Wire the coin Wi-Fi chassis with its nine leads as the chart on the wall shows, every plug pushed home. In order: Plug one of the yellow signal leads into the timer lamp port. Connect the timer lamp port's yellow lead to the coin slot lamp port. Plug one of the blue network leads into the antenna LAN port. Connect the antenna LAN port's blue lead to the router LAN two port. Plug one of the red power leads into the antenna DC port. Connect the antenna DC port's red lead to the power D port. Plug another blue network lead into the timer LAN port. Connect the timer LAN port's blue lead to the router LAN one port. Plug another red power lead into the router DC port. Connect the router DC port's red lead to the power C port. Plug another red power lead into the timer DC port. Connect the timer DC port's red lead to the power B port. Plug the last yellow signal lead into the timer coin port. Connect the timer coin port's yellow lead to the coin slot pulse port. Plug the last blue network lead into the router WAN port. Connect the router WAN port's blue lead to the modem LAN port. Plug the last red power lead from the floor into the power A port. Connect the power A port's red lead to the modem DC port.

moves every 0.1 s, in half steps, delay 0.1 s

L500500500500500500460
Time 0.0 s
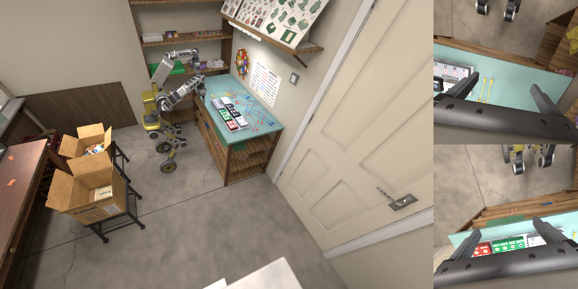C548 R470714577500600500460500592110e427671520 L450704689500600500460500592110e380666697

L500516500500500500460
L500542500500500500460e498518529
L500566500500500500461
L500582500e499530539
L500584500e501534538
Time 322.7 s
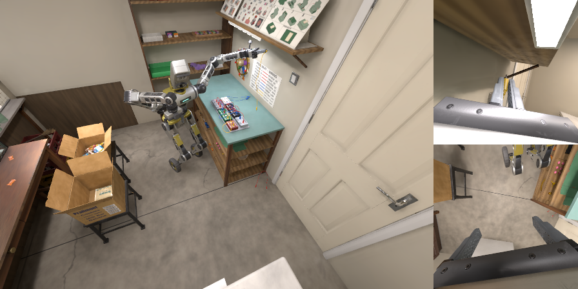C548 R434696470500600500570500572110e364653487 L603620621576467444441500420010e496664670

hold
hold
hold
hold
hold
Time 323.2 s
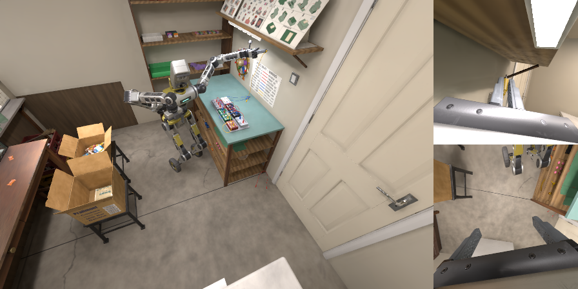C548 R434696470500600500570500572110e364653487 L603620621576467444441500420010e496664670

hold
hold
hold
hold
hold
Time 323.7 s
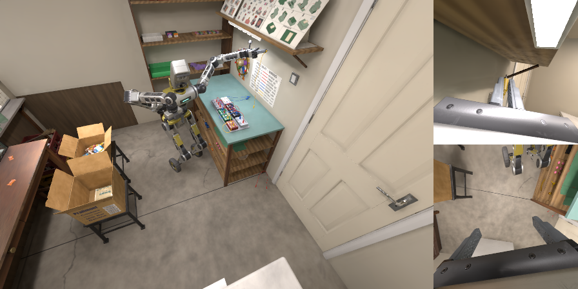C548 R434696470500600500570500572110e364653487 L603620621576467444441500420010e496664670

hold
hold
hold
hold
hold
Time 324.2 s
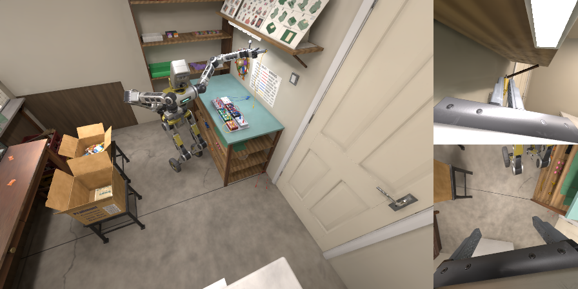C548 R434696470500600500570500572110e364653487 L603620621576467444441500420010e496664670

hold
hold
hold
hold
hold
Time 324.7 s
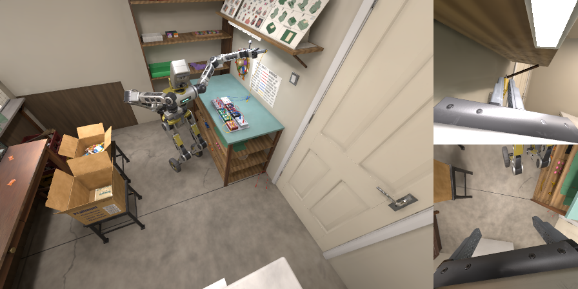C548 R434696470500600500570500572110e364653487 L603620621576467444441500420010e496664670

hold
hold
hold
hold
hold
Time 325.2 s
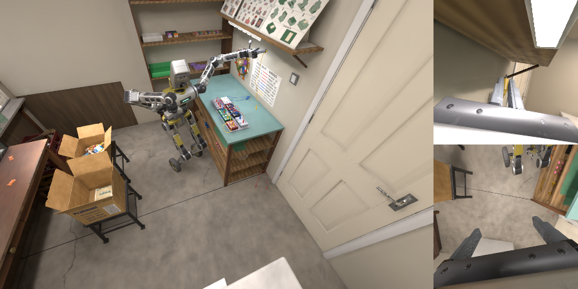C548 R434696470500600500570500572110e364653487 L603620621576467444441500420010e496664670

hold
hold
hold
hold
hold
